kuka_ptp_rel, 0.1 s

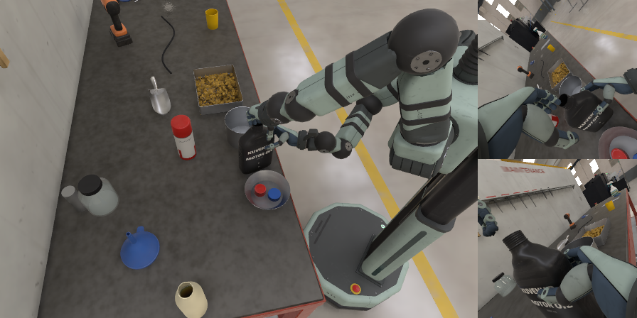R joints 35 -5 86 85 -65 36 -77, 464 202 126, 49 86 -10, 87 -50 1, 50, tips 13 9 104, 18 72 105, 3 72 105, -10 72 102. L joints 166 12 -23 127 -27 -12 -47, 438 256 250, 1 0 -100, -85 53 -1, 56, tips 13 -5 104, 18 -74 106, 3 -74 106, -11 -74 102. Torso joints 786. Camera 161 775 910, 34 -48 -81, -83 -56 -1

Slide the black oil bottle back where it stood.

R: PTP_REL {A1 0.00, A2 -0.02, A3 -0.02, A4 0.01, A5 -0.04, A6 0.01, A7 -0.05}
R: GRIP(35.3)
L: PTP_REL {A1 -1.72, A2 -0.94, A3 1.99, A4 -1.11, A5 0.65, A6 1.29, A7 2.23}
L: GRIP(56.6)
